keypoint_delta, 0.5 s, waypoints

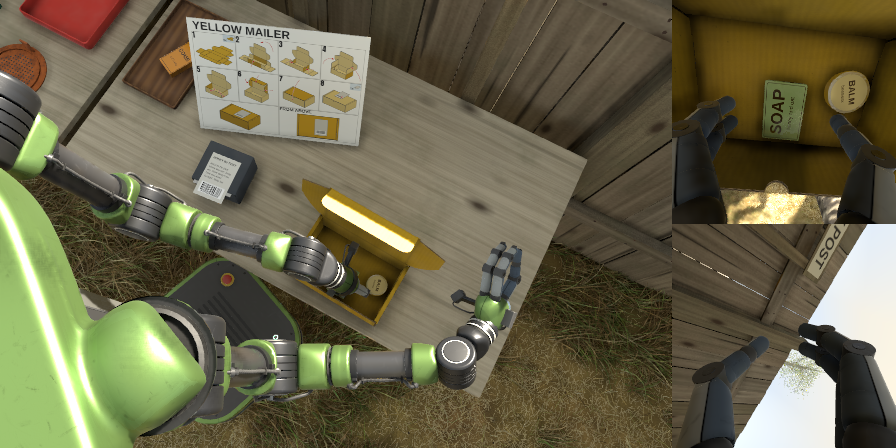R 342 1025 222, 33 -27 91, -63 -78 0, 32, tips 0 -25 145, 12 24 147, -12 23 146. L 22 1285 218, 8 98 15, 86 0 -51, 104, tips 0 61 146, 12 -60 147, -12 -60 146. Base. Camera 2179, 0 96 27, 100 0 0

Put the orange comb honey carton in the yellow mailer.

R500500500497496500502503500t500500500i500500500m500500500 L493423504504499496496500501t500500500i500499501m500500500 B500500500
